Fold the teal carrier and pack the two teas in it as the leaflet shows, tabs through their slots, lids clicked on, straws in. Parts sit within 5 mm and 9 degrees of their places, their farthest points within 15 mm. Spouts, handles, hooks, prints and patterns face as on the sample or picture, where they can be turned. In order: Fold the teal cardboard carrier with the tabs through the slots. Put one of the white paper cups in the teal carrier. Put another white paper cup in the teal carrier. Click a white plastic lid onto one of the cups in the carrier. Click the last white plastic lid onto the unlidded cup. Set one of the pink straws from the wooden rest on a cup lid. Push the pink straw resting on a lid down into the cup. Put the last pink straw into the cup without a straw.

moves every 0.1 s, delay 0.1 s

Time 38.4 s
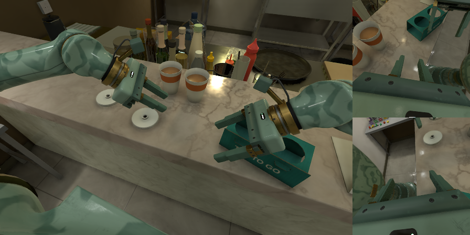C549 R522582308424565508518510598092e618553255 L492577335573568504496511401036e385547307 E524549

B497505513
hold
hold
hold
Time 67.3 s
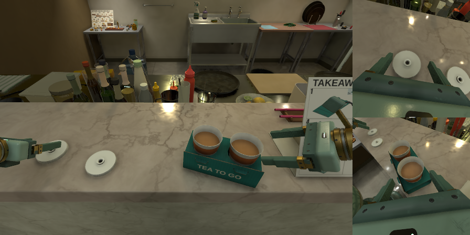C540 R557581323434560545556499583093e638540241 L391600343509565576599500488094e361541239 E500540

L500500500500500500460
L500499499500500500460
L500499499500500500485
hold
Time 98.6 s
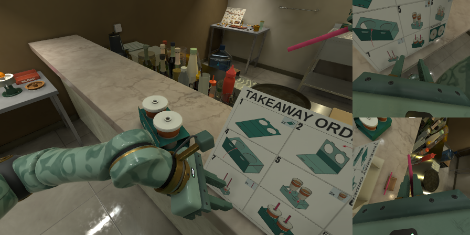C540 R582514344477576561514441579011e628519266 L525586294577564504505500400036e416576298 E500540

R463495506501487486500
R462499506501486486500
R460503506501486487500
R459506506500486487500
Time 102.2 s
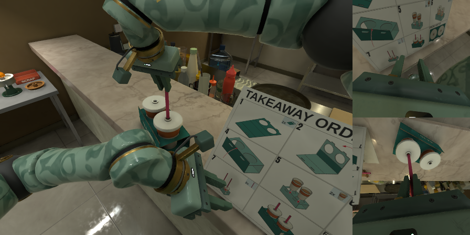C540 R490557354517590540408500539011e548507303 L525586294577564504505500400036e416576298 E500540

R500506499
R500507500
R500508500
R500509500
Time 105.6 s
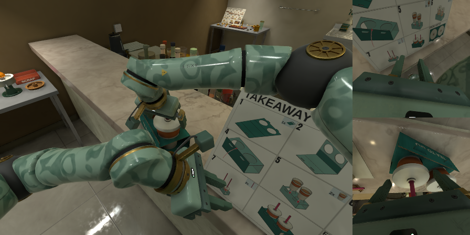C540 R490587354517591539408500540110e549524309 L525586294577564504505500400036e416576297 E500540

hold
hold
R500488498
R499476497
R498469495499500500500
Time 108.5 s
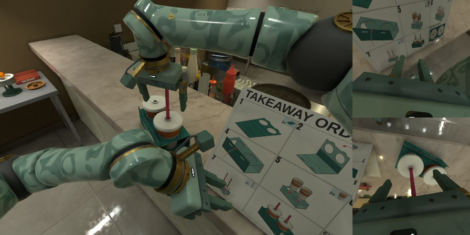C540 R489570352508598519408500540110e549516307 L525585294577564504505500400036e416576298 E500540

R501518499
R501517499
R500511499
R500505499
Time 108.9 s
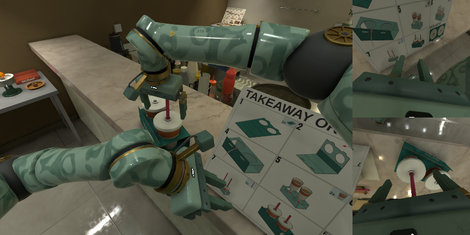C540 R489576351508598519408499540110e550520308 L525585294577564504505500400036e416576298 E500540

hold
hold
R500507500
R500514500
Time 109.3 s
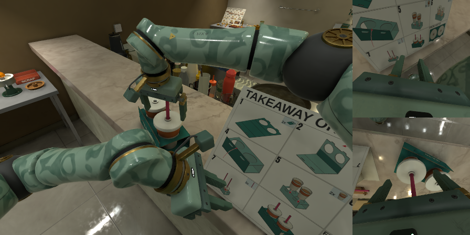C540 R489577351508598519408499540110e550521308 L525585294577564504505500400036e416576298 E500540

R500517499
R501517500
R501517500
R500516500
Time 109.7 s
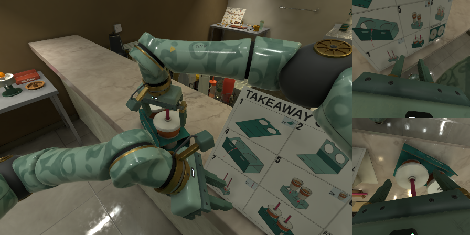C540 R489584351508598519408500540110e550524309 L525585294577564504505500400036e416576298 E500540

R500514500e500511502
R500511499e500510502
R500508499e501507501
R500506500
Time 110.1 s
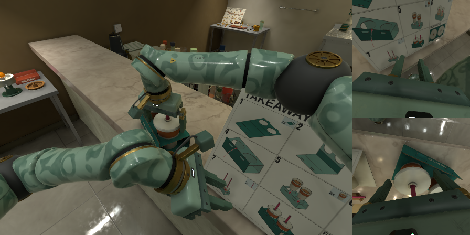C540 R489589351508598519408499540110e551528310 L525586294577564504505500400036e416576298 E500540

hold
R500503499500499499500
hold
hold
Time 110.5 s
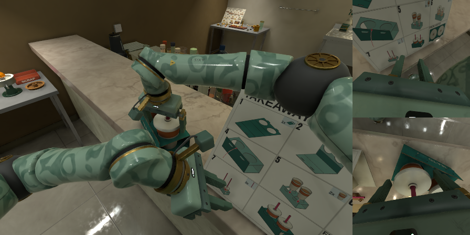C540 R489590351508598520408500539110e550529310 L525586294577564504505500400036e416576298 E500540

R500500500 L490509505
R500497500 L480520511
R499491499 L472527515
R499484499 L470529516
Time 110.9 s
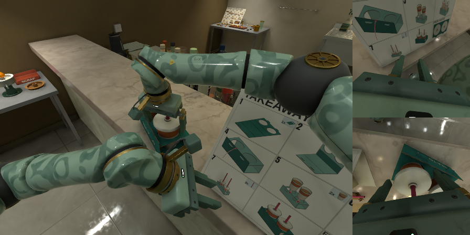C540 R489589351508598519408500539110e550529309 L519591297577564504505500400036e411577294 E500540

R500476499 L475525514
R501469499500501501500 L482518510
R506468498 L491509505
R513469496500502502500
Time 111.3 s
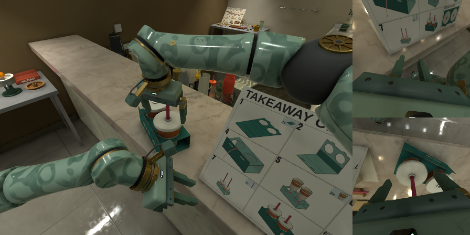C540 R490578351508598519408499540110e551523308 L510601302577564504504500400036e399579286 E500540

R524467493500503504500
R534464491500505506500
R539464490499506507500e549488493
R541465489499507508500
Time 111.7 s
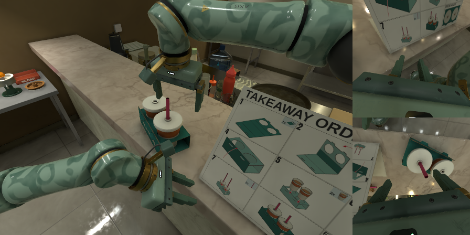C540 R501563348502598519411493545110e563514307 L509601302577564504504500400036e398579286 E500540

R542466489499507508500
R543466488499508508500
R543468488499508508500
R544469488499509509500
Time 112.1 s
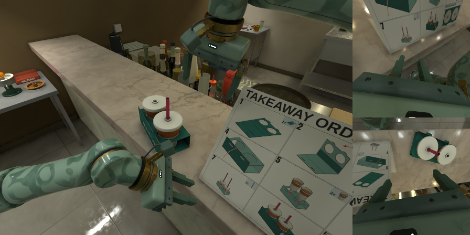C540 R519549344492598519418483554110e584510301 L509601302577564504504500400036e398579286 E500540

R545471488499510510500
R546472488499510510500
R547474488498511511500
R548476488498512511500
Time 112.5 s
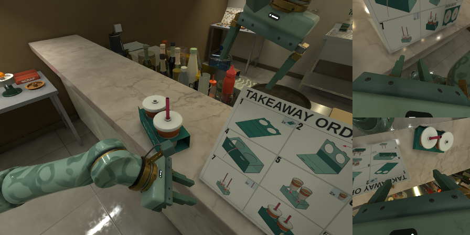C540 R539536339480596520430472565110e603509291 L509601302577564504504500400036e398579286 E500540

R548479489498513512500
R548482489498514513500
R546486489498514513500
R544490490498514513500
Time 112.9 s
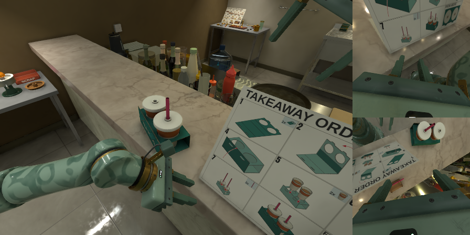C540 R560527335467591523451462578110e619513278 L509601302577564504504500400036e398579286 E500540

R540495491498514513500
R538499492498514512500
R535503493498514512500
R533507493497514513500
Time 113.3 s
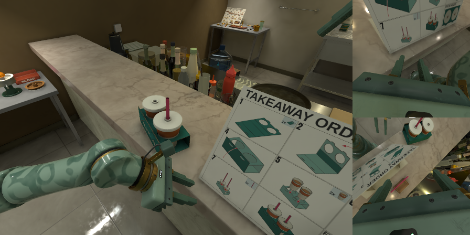C540 R577525331455585529476458587110e629521265 L509601302577564504504500400036e398579286 E500540

R530511494497514513500
R527515495497514513500
R524519496497514513500
R522523497497513513500
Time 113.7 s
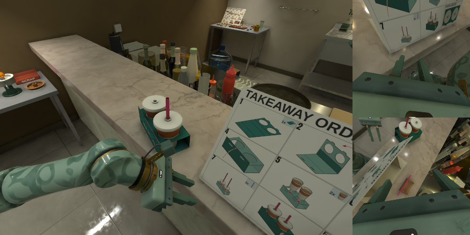C540 R590531329446576536504460591110e635529253 L509601302577564504504500400036e398579286 E500540

R520527498498513513500
R518531498497514513500
R514535499497514513500
R512539500497513513500
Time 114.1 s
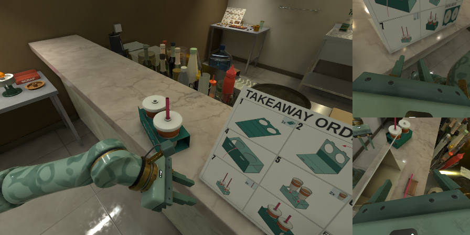C540 R598543329439566544530467590110e638536240 L509601302577564504504500400036e398579286 E500540

R509544501497513513500
R507548501497513513500
R504551502497512513500
R500553503497512512500
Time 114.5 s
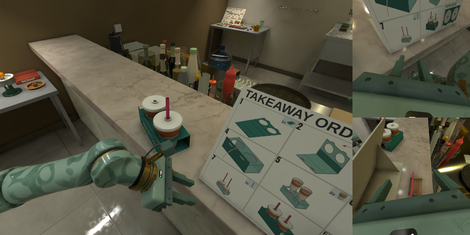C540 R601563329436556553552480583110e638539228 L509601302577564504504500400036e398579286 E500540

R497554505498511511500
R495553505498509511500
R493551506498508510500
R492547507499507508500
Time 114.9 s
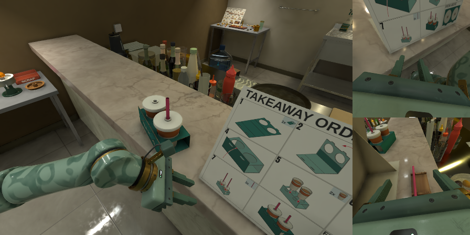C540 R600586332436547561566494575110e638540227 L509601302577564504505500400036e398579286 E500540

R493538505499505505500
R494525504500503502500
R496513502
R498504501
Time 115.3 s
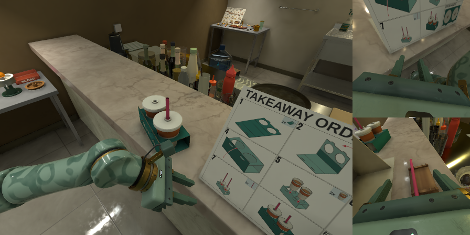C540 R597601334437543565571500570110e638542234 L509601302577564504505500400036e398579286 E500540

hold
hold
R500499500499500500460
R500499499500500501460
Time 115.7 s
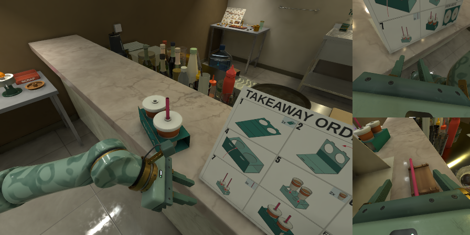C540 R597602334437543565571500570107e638542235 L509601302577564504505500400036e398579286 E500540

R500499499500500500460
R500500500500500500461
hold
hold
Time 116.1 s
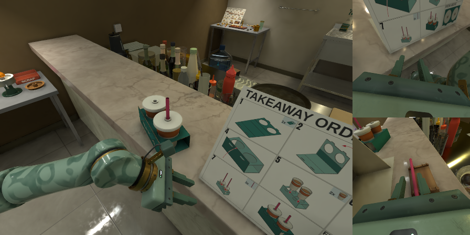C540 R597602334437543564571500570031e638542235 L509601302577564504505500400036e398579286 E500540

hold
R500499499
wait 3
R500500500500500500469
hold
hold
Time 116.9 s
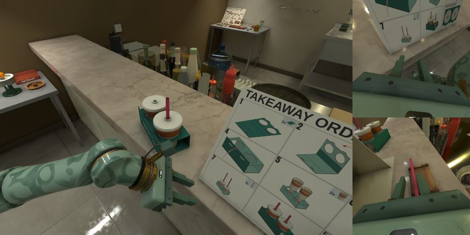C540 R597602334437543564571500570022e638542235 L509601302577564504505500400036e398579286 E500540

hold
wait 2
R500499500500500500530
hold
hold
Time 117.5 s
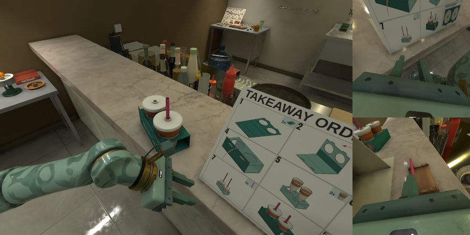C540 R597602334437543564571500570007e638542235 L509601302577564504505500400036e398579286 E500540

hold
hold
hold
R497508504
R495516509500499500500
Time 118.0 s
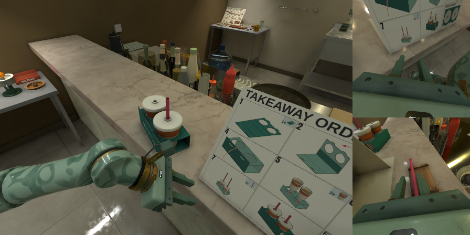C540 R597602334437543564571500570030e638542235 L509601302577564504505500400036e398579286 E500540

R496517509
R497513506500499499500
R497509503
R497506501
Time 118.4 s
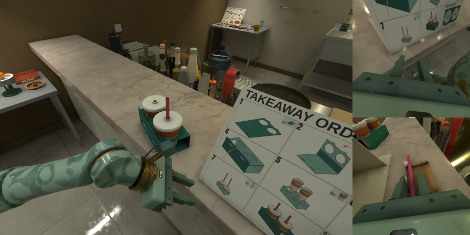C540 R595609338436543563570500571030e638544242 L509601302577564504505500400036e398579286 E500540

R498503501
hold
hold
hold
R500500499500500500480
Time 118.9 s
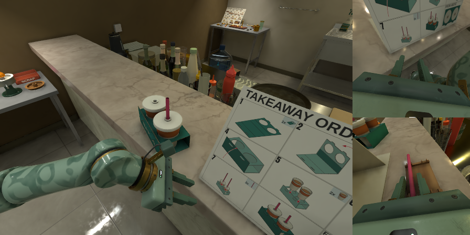C540 R594610338436543563570500571030e637544244 L509601302577564504505500400036e398579286 E500540

hold
hold
hold
hold
hold
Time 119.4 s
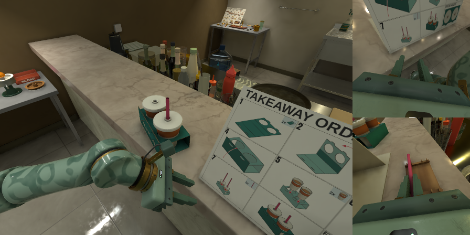C540 R594610338436543563570500571011e637544244 L509601302577564504505500400036e398579286 E500540

R499488500
R500475499
R503465496500498501500
R507458493500496501500
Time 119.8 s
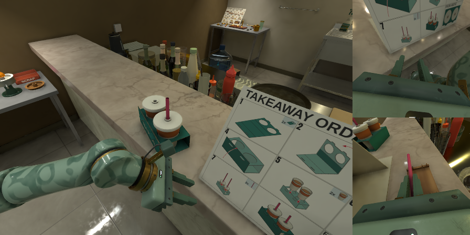C540 R595603338436543563570500571010e638543241 L509601302577564504504500400036e398579286 E500540

R512454489500495500500
R516452485500493500500e500501476 Le500499500
R519452483500492501500
R520453482500491501500
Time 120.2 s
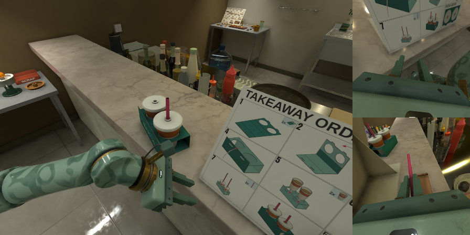C540 R601583333431543558564500577010e638542231 L509601302577564504504500400036e398579286 E500540

R520454481500491500500
R520452482500491500500
R520452481500490501500
R521453481500490501500
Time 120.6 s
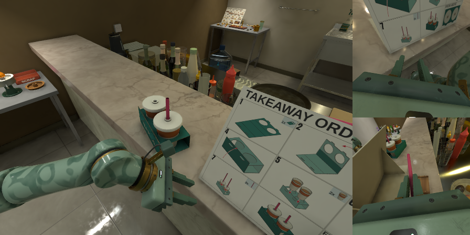C540 R610563325424544548554500584010e638542226 L509601302577564504504500400036e398579286 E500540

R521455482501490501500
R519458483501491501500
R514466486500492501500
R509476490500494501500
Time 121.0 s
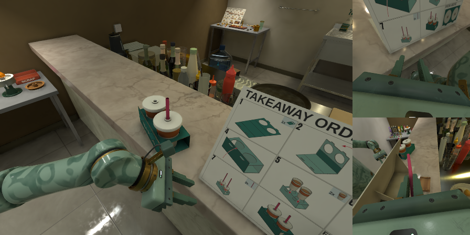C540 R619545317419543539543500590010e638540229 L509601302577564504505500400036e398579286 E500540

R504487495
hold
hold
hold
hold
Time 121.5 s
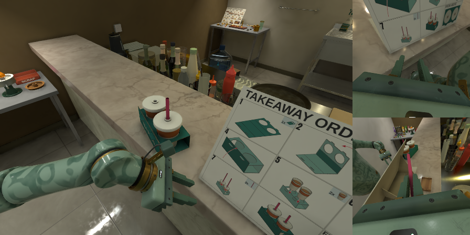C540 R621541315417543535539500592010e638538232 L509601302577564504505500400036e398579286 E500540

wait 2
B501502500
B501504500
B501505500
B502506500
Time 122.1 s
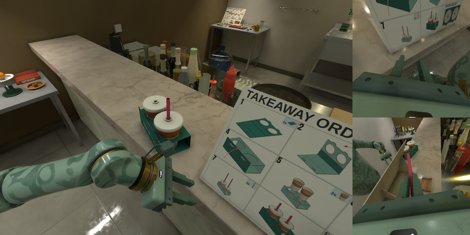C540 R621541315417543535539501592010e639538232 L509601302577564504505500400036e398579286 E500540

B503507499
B503508499
L499500500 B502509500
B502509500
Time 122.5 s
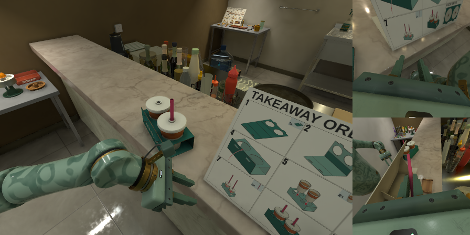C540 R621541315417543535539501592010e639538232 L509601302577564504505500400036e399579285 E500540

B503509500
B504510499
B503510499
B503510500
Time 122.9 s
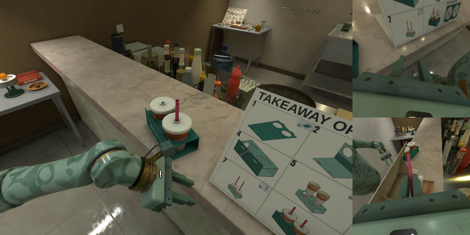C540 R621541315417543535539500592010e639538232 L509601302577564504505500400036e398579285 E500540

B503509500
B503508499
B502507499
B502507500
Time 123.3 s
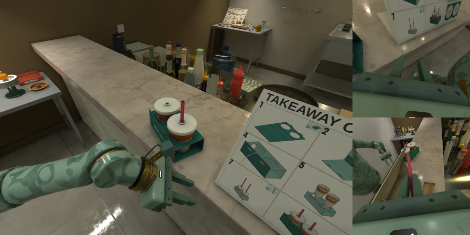C540 R621541315417543535539500592010e639538232 L509601302577564504505500400036e399579285 E500540

B502506500
B501505500
B501503500
hold
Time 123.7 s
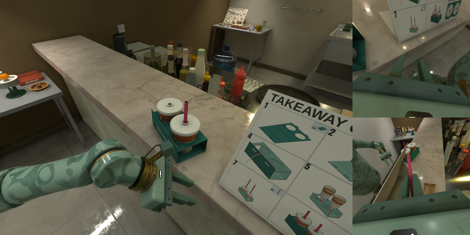C540 R621541315417543535539500592010e639538232 L509601302577564504505500400036e399579286 E500540

hold
B500501500
B501503500
B501504500
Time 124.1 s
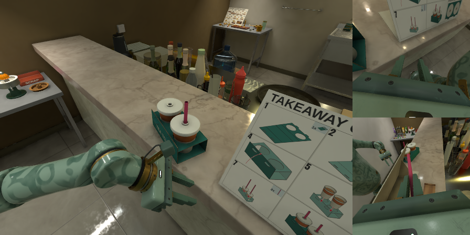C540 R621541315417543535539500592010e638538232 L509601302576564504505500400036e398579286 E500540

B502505500
B502507500
B502508499
B503508499
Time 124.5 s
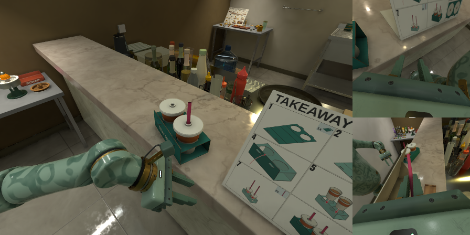C540 R621541315417543535539501592010e639538232 L509601302576564504505500400036e398579285 E500540

B503509500
B503510500
B503510499
B503510499
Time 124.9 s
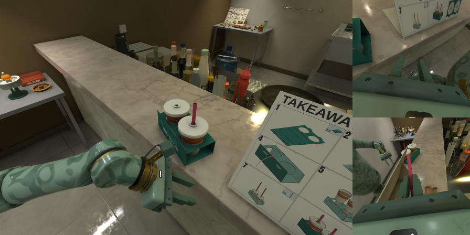C540 R621541315417543535539500592010e639538232 L509601302577564504505500400036e399579285 E500540

B503510500
B503509500
B503509500
B503508500
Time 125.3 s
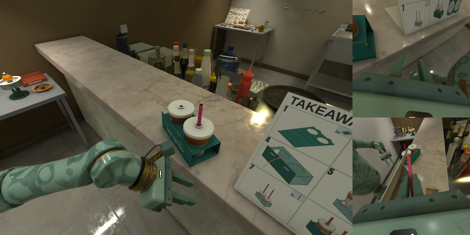C540 R621541315417543535539500592010e639538232 L509601302577564504505500400036e399579285 E500540

B502507499
B502506499
B502506500
hold
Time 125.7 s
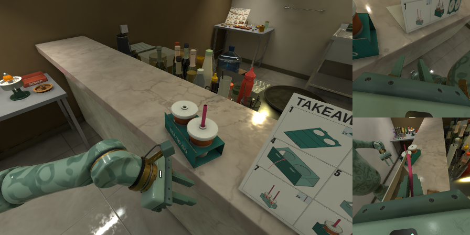C540 R621541315417543535539500592010e639539232 L509601302577564504505500400036e398579286 E500540

B500502500
B500502500
B501504500
B502506500
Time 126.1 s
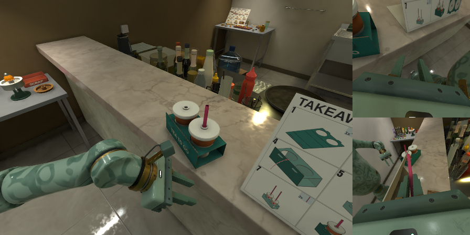C540 R621541315417543535539500592010e638538232 L509601302576564504505500400036e398579286 E500540

B502506499
hold
hold
hold
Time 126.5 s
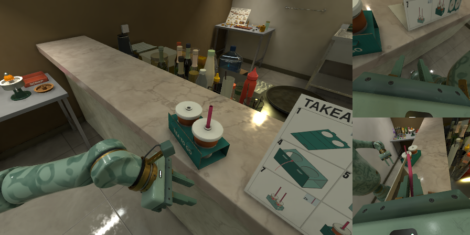C540 R621541315417543535539500592010e639538232 L509601302577564504504500400036e399579285 E500540

hold
hold
hold
hold
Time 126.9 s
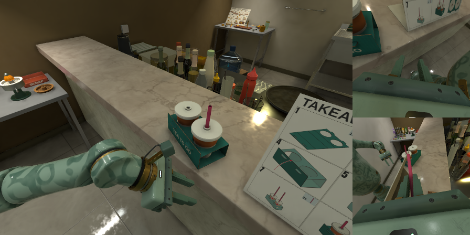C540 R621541315417543535539500592010e639538232 L509601302577564504505500400036e398579286 E500540

R495490492500499496500
R487479485501498491500
R478471481502497487500
R473468481502496484500
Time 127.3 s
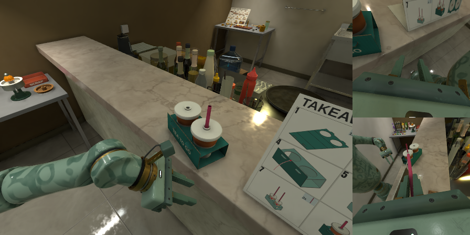C540 R617535311420550534537496593010e638538230 L509601302577564504505500400036e398579286 E500540

R471471486503495483500
R470475491504494483500
R468479494504493483500
R467482497505492484500
